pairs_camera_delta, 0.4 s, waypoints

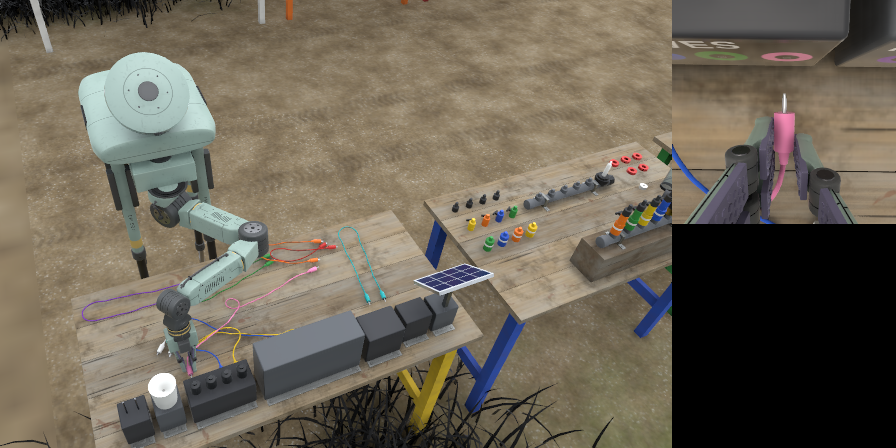R -443 422 1681, 1 82 57, -90 26 -35, 14. Base. Camera 2399, 7 -70 -71

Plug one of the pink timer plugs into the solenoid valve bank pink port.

position x=+9 y=+14 z=-14 rotation rx=-0.3 ry=+0.1 rz=-0.1 grip=-14 | base forward=+0 left=+0 turn_left=+0.0
